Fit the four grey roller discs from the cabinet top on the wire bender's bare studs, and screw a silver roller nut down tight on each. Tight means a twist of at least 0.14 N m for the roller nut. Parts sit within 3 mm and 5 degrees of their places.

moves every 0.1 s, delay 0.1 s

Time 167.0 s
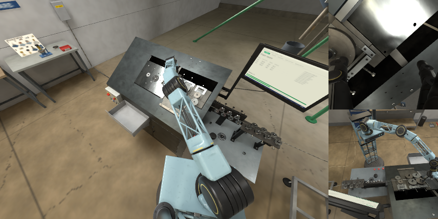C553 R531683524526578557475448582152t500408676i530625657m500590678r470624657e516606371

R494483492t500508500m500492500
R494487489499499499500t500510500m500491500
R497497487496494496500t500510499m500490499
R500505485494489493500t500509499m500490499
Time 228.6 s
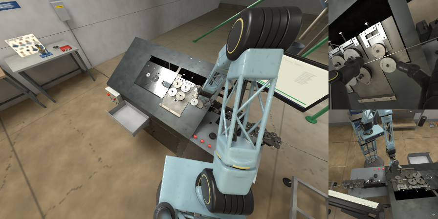C553 R589676432522573564550548428068t500445676i530621660m500537665r470622660e563525331

R560489481501506498500t500510490m500497499e524494486
R560490482500506498500t500511486m500496500e522496488
R560492482500507497500t500510486
R561493483500507496500t500510491
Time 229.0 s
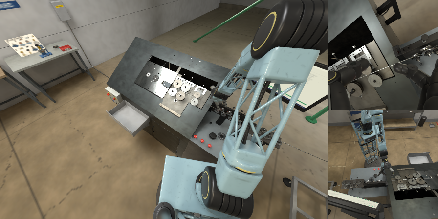C553 R615671424529572563545548425049t500459667i530621660m500531660r470622660e575521325

R561495485500507496500t500505498m500498499
R562497486499508495500t500499504i500502498m500492497r500501499
R562499487499508494500t500495502i500504496m500500499r500503497
R560501488499508494500t500499499i500504496m500502501e508511512
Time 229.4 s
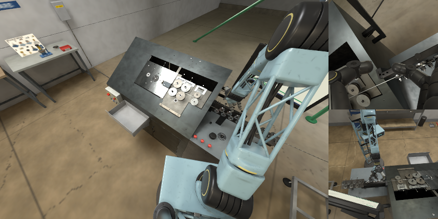C553 R642669417540570559539546420036t500467659i530621661m500526659r470621660e583522323

R562504488499509494500t500502497e508514517
R562506490499509494500t500503498e510518519
R562510491500509494500e515521520
R561513492501509494500t500503500e519525521
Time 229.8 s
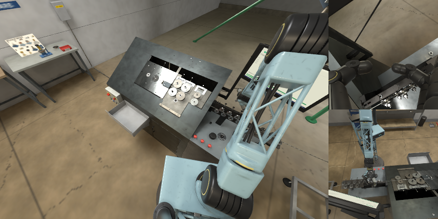C553 R670670413552567553533542415039t500466658i530620661m500528660r470621660e589528329

R560518494502509496500t500503500i500503497r500505496e525528520
R558523495503508497500e530532518
R556529496504508499500i500503497e536535515
R552535499505508502500i500503497r500501499e542537511
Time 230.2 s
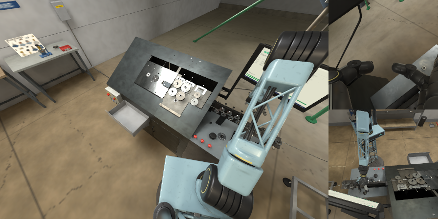C553 R697677410562562547524542413036t500469658i530619662m500528660r470624658e600540336

R546542502506507506500i500503497e548539504
R540549504506506509500i500503497
R533554505505505512500
R526557505505505516500i500505496
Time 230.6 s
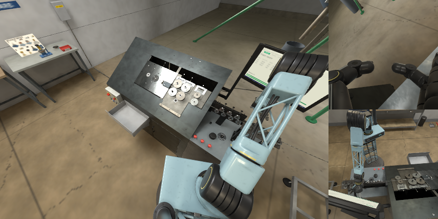C553 R717695411562564545510550414036t500469658i530616664m500528660r470625657e620557339

R520557501503505519500
R515554495500504521500i500506495
R509547491497503522500i500505496
R504540486495503522500i500504496
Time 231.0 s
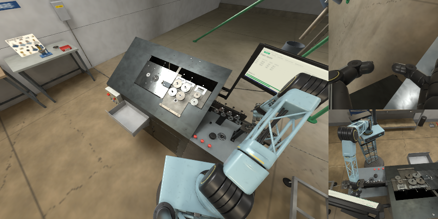C553 R727720411547578542489552415036t500469658i530620661m500528660r470625657e642576332

R500532483494502521500e526530484
R498526481492501521500e522528484
R497522478491501521500e518530490
R496521478490501521500e514535495
